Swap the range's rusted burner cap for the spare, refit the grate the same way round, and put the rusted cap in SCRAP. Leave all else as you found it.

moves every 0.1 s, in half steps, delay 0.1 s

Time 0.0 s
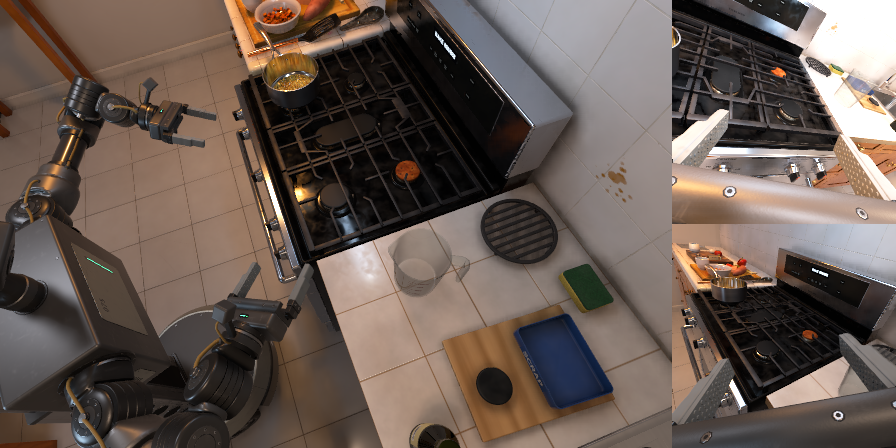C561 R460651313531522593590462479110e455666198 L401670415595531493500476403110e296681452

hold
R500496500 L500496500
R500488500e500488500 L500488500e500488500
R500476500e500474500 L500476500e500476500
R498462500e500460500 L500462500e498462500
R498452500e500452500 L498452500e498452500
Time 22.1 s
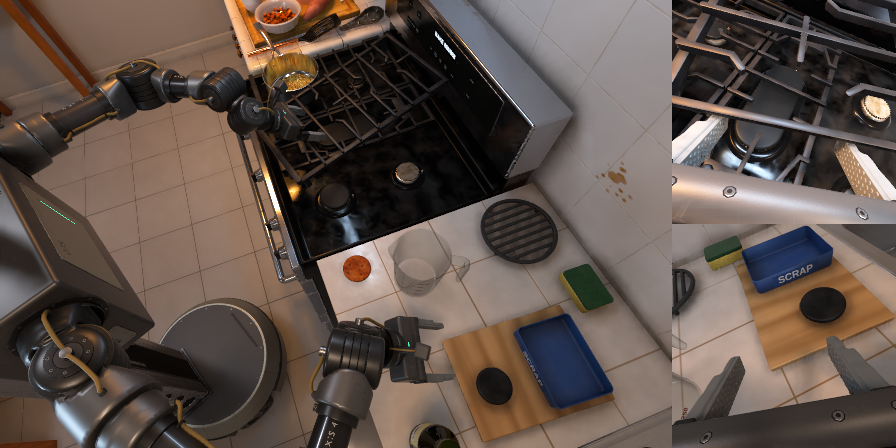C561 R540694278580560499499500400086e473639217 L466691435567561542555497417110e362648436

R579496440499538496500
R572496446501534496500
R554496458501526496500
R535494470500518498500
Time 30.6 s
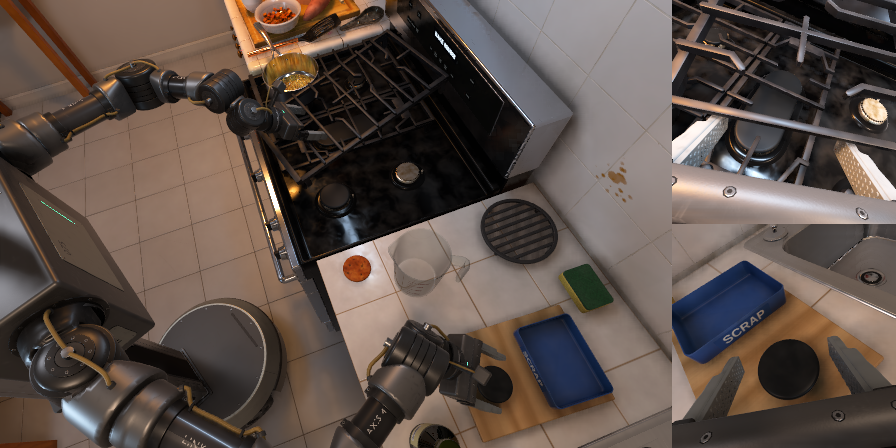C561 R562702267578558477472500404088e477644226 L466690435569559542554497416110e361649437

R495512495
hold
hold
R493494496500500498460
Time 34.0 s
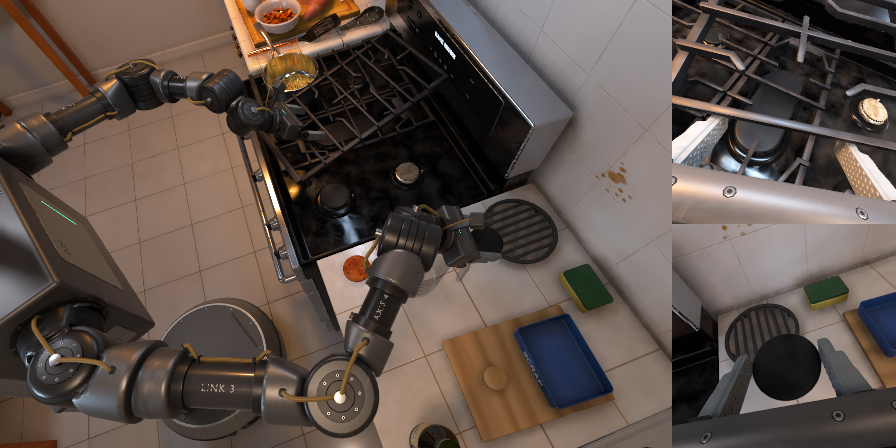C561 R560674338580557520525499403068e487636262 L466690435569559542554497416110e361649437

R456502615502474499500
R454508614500472500500
R453514610500472500500e497506559
R451520611500472500500e494504564
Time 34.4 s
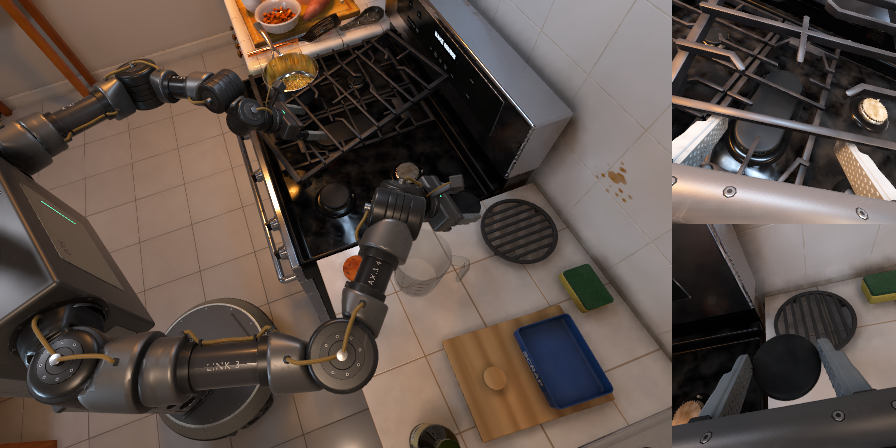C561 R553677362575557534542499409068e486638275 L466690435569559542554497416110e361649437

R451524609502472499500
R450528607502472499500
R451534603502472500500
R449542601500470500500
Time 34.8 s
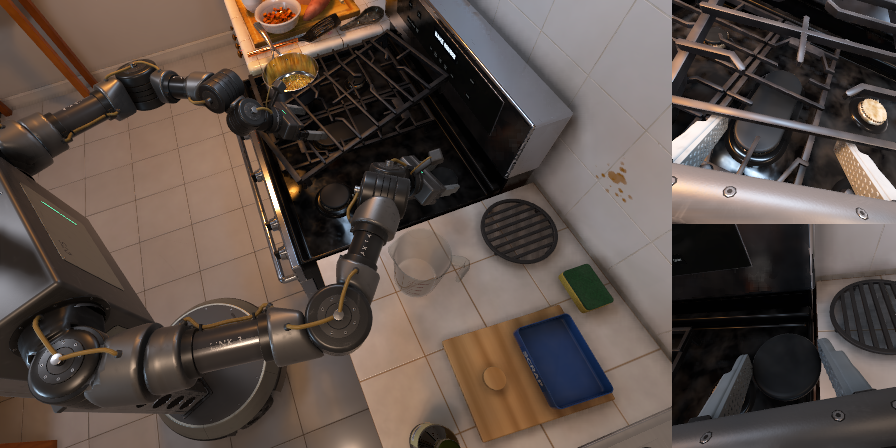C561 R544684384567557547558500418068e484641287 L466690435569559542555496416110e361649437

R450548599500470500500
R452556591500472498500
R454566583500472498500
R460574568500476500500
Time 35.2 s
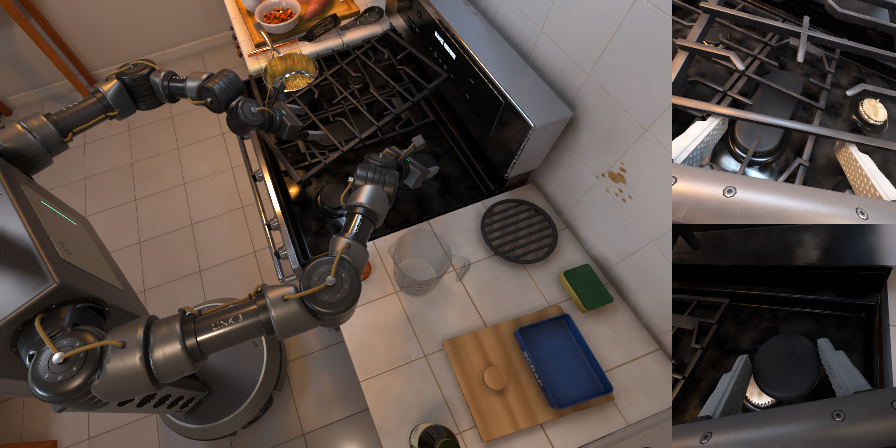C561 R536696403556558559573499431068e480647300 L466690435569559542554497416110e361649437

R466578553500482500500
R478566529502490500500
R487550511502494499500
R492532498
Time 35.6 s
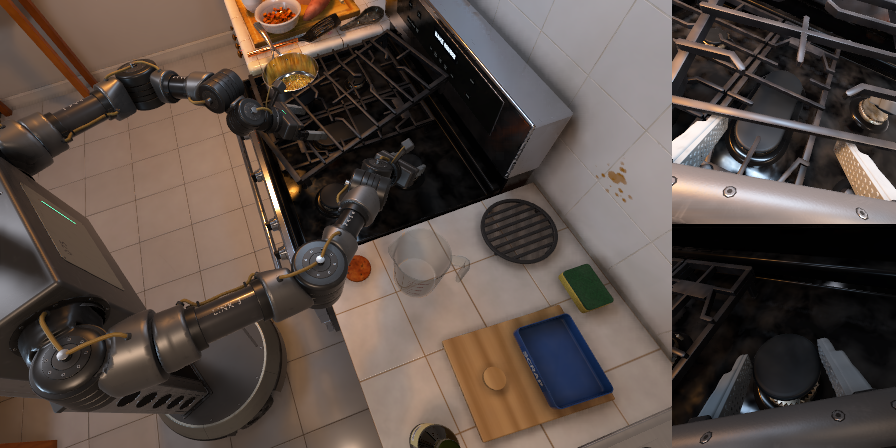C561 R532711412550558564579500438068e474655309 L466690435569559542554497416110e361649437

R493520494
R493512494
R495506495
R495500495
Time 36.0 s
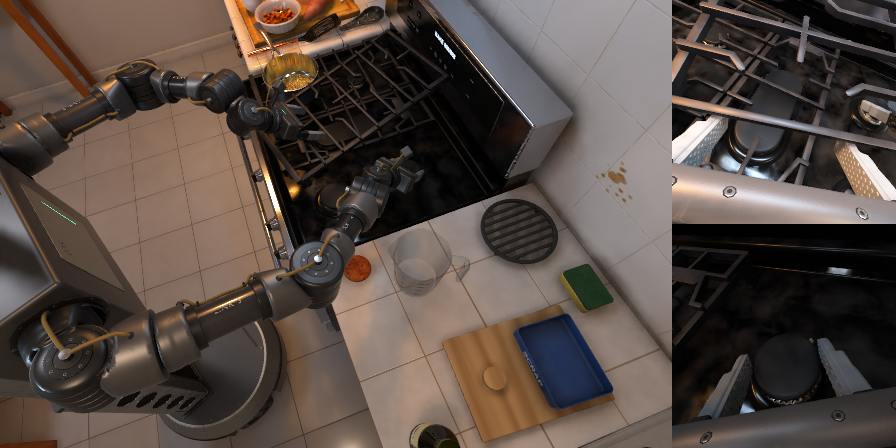C561 R532715412550558564579500439068e473658310 L466690435569559542554497416110e361649437

hold
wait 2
R494496492
R492496492
R490496491
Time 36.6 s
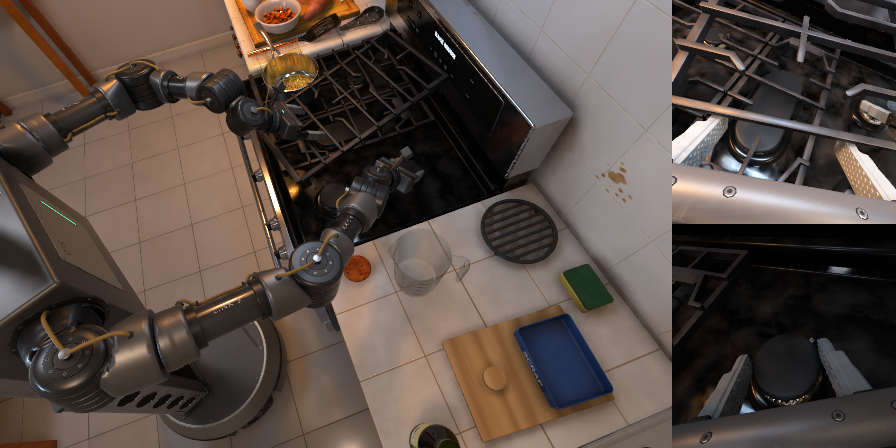C561 R532715412550558564579500438068e473658310 L466690435569559542554497416110e361649437

R490496489
hold
hold
R493496494
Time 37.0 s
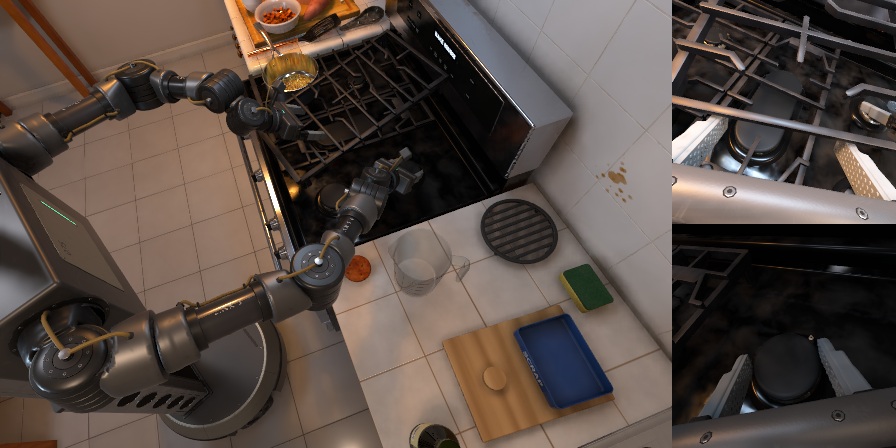C561 R531715411550557565579500438068e473658309 L466690435569559542554497416110e361649437

hold
hold
R495492495
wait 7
R495492495500500500518
hold
hold
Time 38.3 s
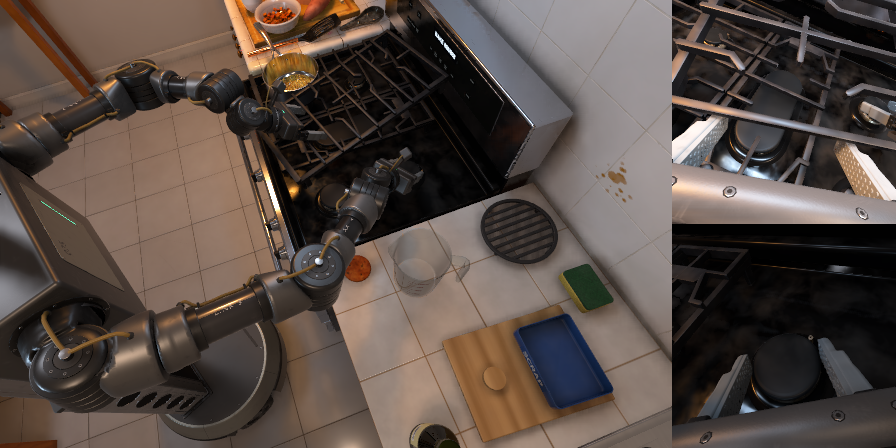C561 R531716411550558564579500439084e474658309 L466690435569559542554497416110e361649437

hold
R493488496
R493476496
R488460489
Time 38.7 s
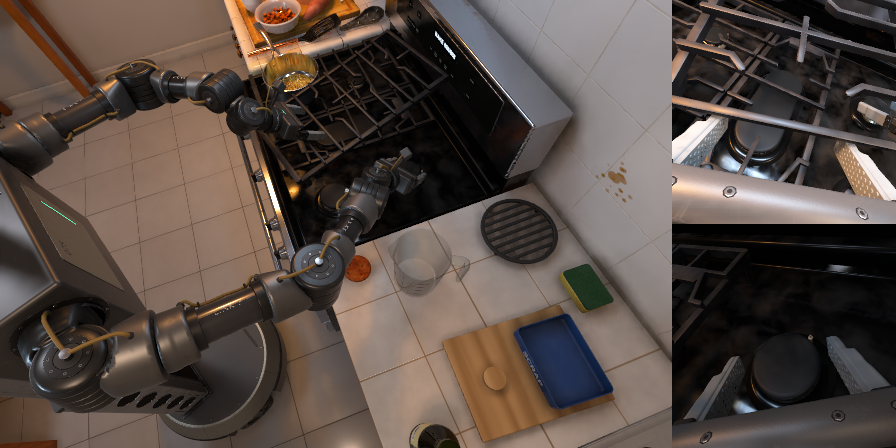C561 R531715411550558564579500439086e474657308 L466690435569559542554497416110e361649437

R475438467
R458430440
R443432415
R436446403500498498500
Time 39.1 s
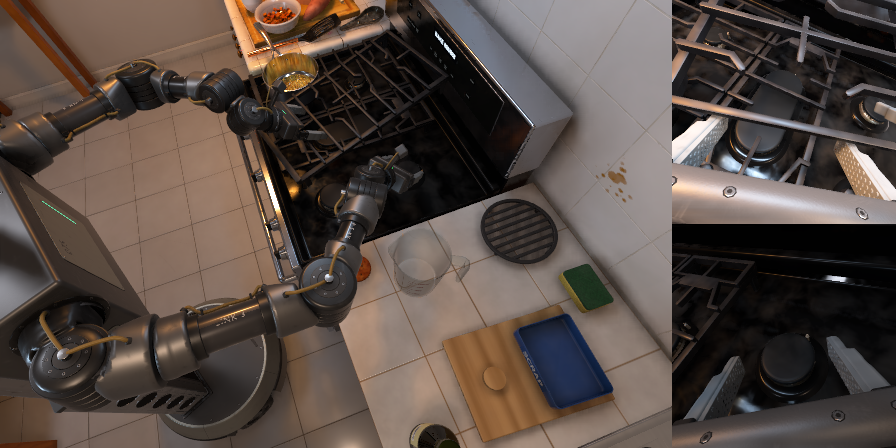C561 R525704402550558564579500438086e481652294 L466690435569559542554497416110e361649437

R434458396
R432466394500498500500
R432474394
R433478390 L488476497
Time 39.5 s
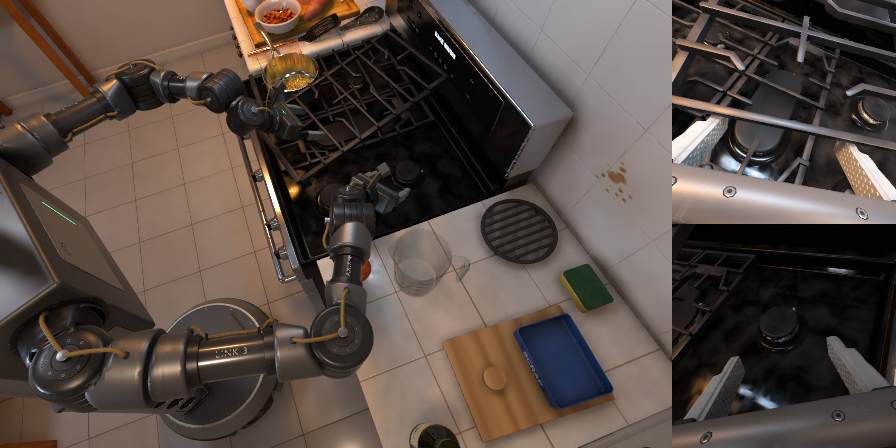C561 R513698383550558565579500439086e485650273 L466690435569559542554497416110e361649437

R436484389 L492476490
R438488387e496488402 L497476479517504484500
R440496386e490488402 L504476462517508484500
R441500384500502500500e486490401 L512478445516512486500
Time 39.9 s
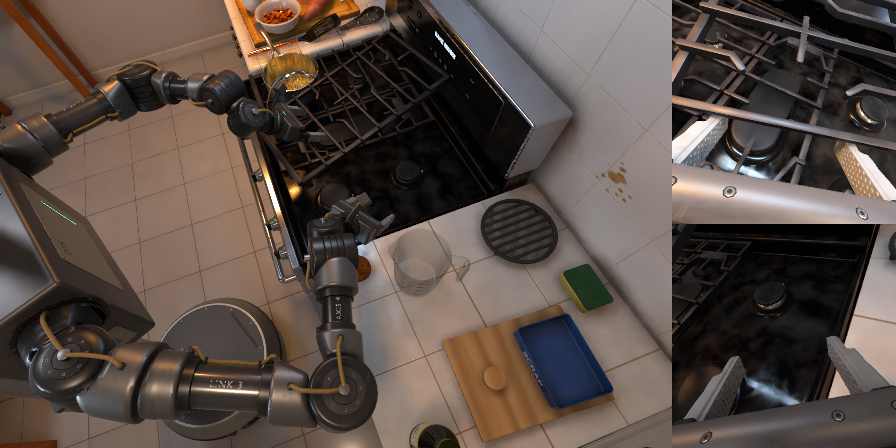C561 R502696362550558565579500439086e485648254 L468690432569559542554496416110e363649435

R443504384e480494400 L521478425516516486500
R447506385500504500500e476494401 L527482410516520487500
R455510395 L531482396513522489500
R461510410500504500500 L531486394513522489500
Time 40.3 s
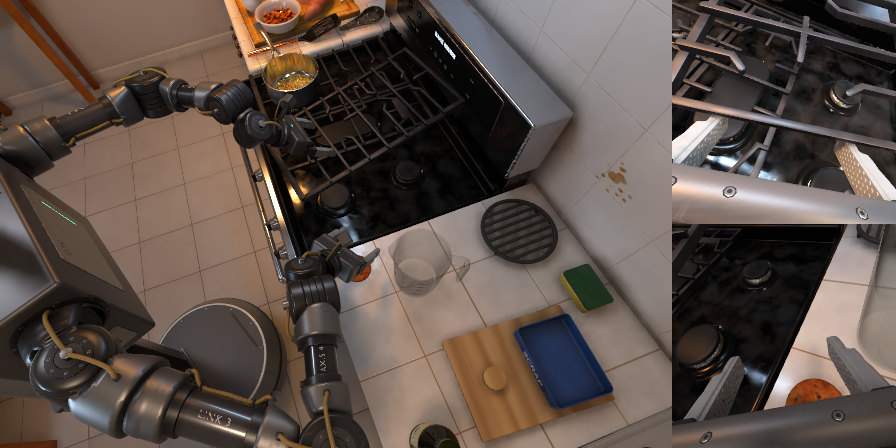C561 R493698341551558564578500438086e480647235 L475691415570562534545497411110e372649427

R472508433 L530492398513520489500
R480504456500502500500 L529498410514518487500
L520508429512514486500
L514516452510510484500
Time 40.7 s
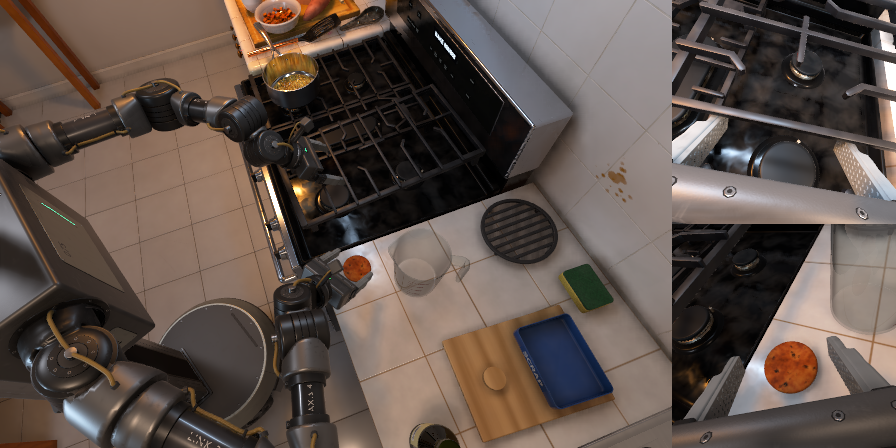C561 R490700332552558563577500436086e477647226 L482695396568569525535499406110e381649415

L504524476509506482500
R492494498 L500522494
L497518503507498473500
L499510504
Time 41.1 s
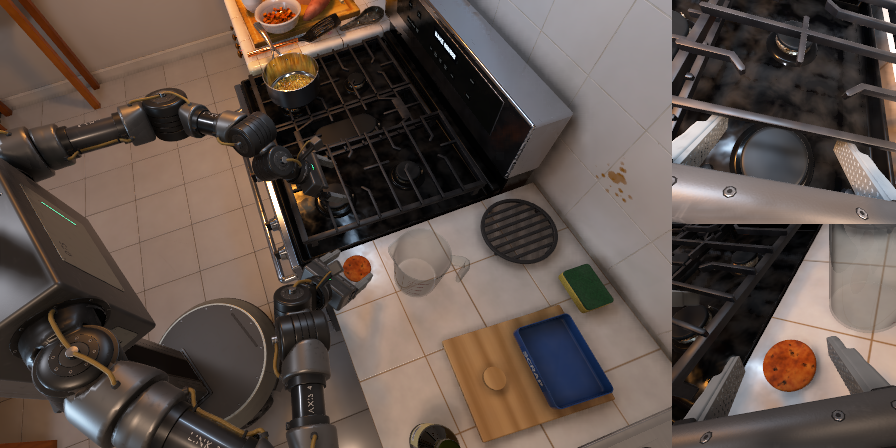C561 R490700332552558563577500436086e477647226 L482705393566571523531502405110e382653412

L500498500
L503486497
L500476498505500474500
L500474500
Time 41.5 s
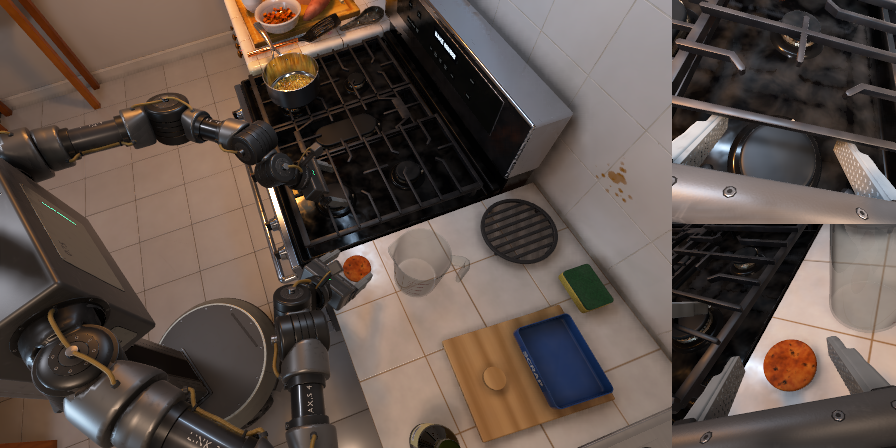C561 R490700332552558563577500436086e477647226 L482709393566571524533502405110e382655412

R492494498
hold
L498472500
hold
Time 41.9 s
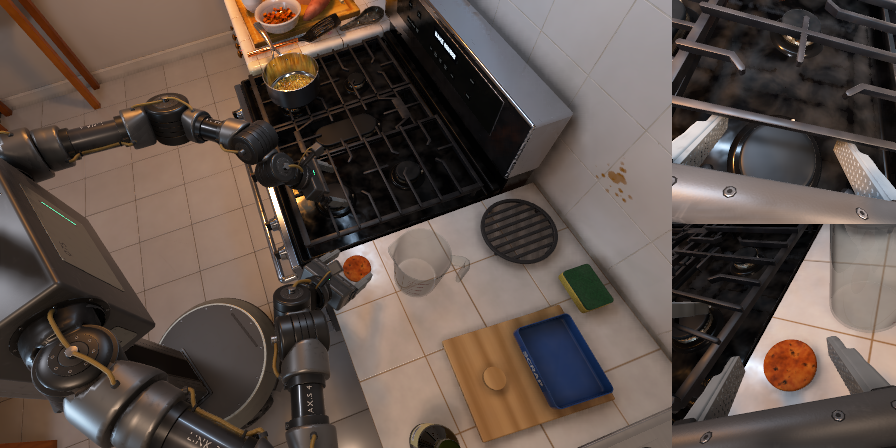C561 R490700332552558563577500436086e477647226 L482709394566571524533502405110e382655412

hold
R494496499 L502472500
R499506504 L505474503506498470500
R502518509 L509476504504498468500
R505530512 L509482504
